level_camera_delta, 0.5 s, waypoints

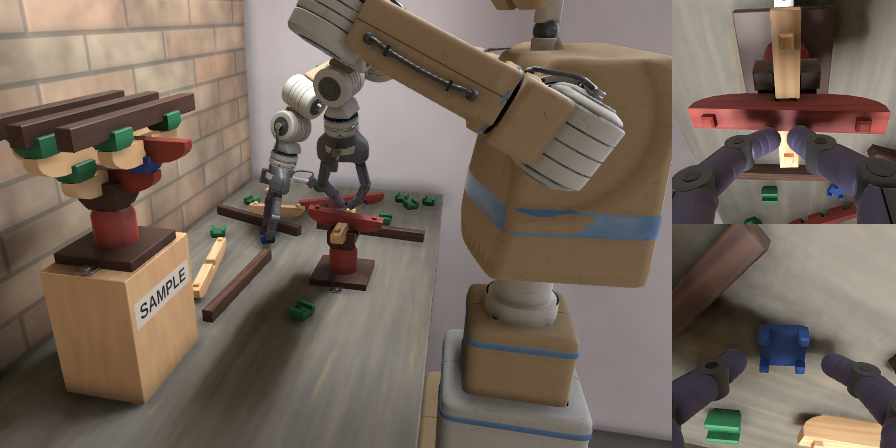R -152 453 1103, -24 97 -6, 23 0 -97, 49, tips 0 -33 146, 0 33 146. L 20 330 935, 6 97 25, -98 1 22, 3, tips 0 10 146, 0 -10 147. Base. Camera 487, 0 37 93, 100 -1 0

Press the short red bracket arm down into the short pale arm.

R500516500500500501482t500509500i500491500 L501521499500500500501t500500500i500500500
